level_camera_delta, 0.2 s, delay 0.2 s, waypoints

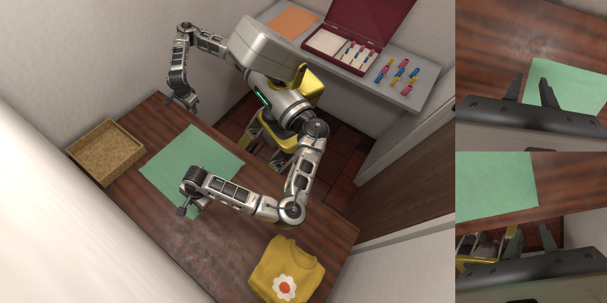R -139 855 728, 17 98 9, -77 7 64, 34. L -88 853 271, -7 99 -8, -77 0 63, 34. Base. Camera 1811, 3 86 51, 100 -3 0

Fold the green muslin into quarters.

R560520450499500499500 L495520500 B500500500
